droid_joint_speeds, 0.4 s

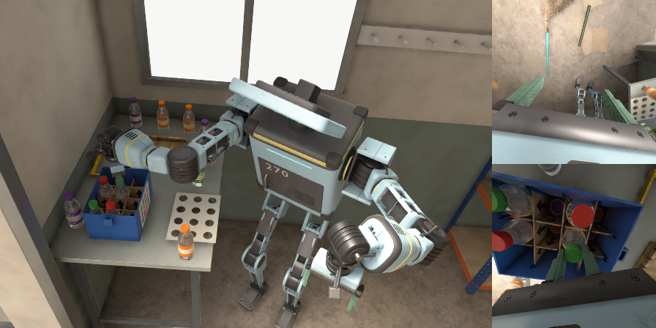R joints 113 -3 95 96 89 85 124, 398 -570 165, 0 0 -100, -59 -81 0, 30. L joints 123 44 -74 82 96 -115 41, 528 307 377, 0 0 -100, 0 -100 0, 110. Torso joints 453. Base. Camera 1113 356 1255, -66 -35 -66, -52 85 7

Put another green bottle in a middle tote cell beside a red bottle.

[0.00, 0.00, 0.00, 0.00, 0.01, 0.00, 0.00, 0.58, 0.00, 0.00, 0.00, 0.00, 0.00, 0.00, 0.00, 0.00, 0.000, 0.000, 0.000, 0.000]
